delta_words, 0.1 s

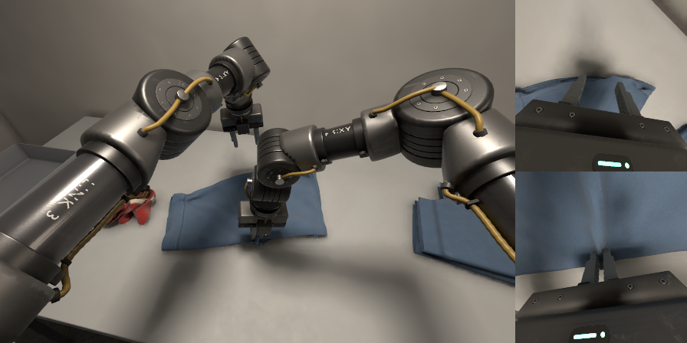R -2 554 372, -13 99 10, 99 12 11, 9. L -35 434 621, 8 97 23, 99 -11 9, 54. Base. Head 5 42. Camera 575, 0 67 74, 100 0 0

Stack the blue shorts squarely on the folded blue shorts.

R right 0 close 4 L right 1 down 2 near 1 E499501
